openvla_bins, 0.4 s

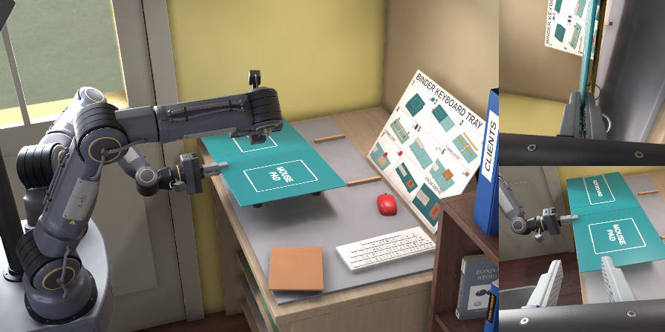R 1 -80 1576, -11 14 98, 98 -14 13, 44. L -73 4 2017, 97 -18 19, 8 90 43, 4. Base. Camera 1111, -6 -86 -51

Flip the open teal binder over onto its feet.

128 128 128 128 128 128 102 129 143 137 143 124 130 1 128 128 128
